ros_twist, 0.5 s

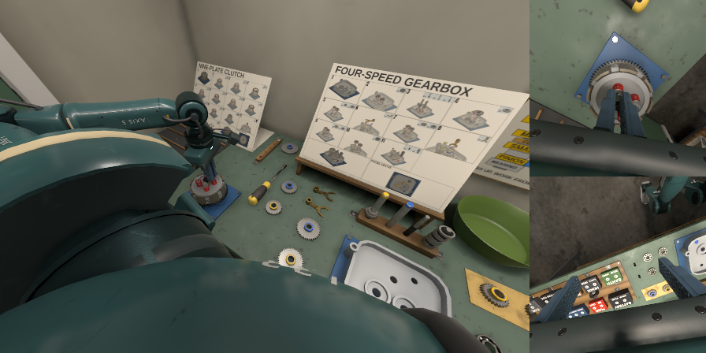R 190 -453 351, 0 0 -100, 0 100 0, 110. L 246 438 98, 0 0 -100, -85 -53 0, 9. Base. Head 44 46. Camera 87 56 487, 50 48 -72, 69 -72 0

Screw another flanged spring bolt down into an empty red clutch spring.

right_twist: {linear: {x: 0.000, y: 0.000, z: 0.000}, angular: {x: 0.00, y: 0.00, z: 0.00}}
right_gripper: {position: 0.110}
left_twist: {linear: {x: -0.001, y: 0.001, z: 0.000}, angular: {x: -0.01, y: 0.00, z: -2.06}}
left_gripper: {position: 0.000}
cmd_vel: {linear: {x: 0.000, y: 0.000}, angular: {z: 0.000}}
head: {pan: 0.00, tilt: 0.00}
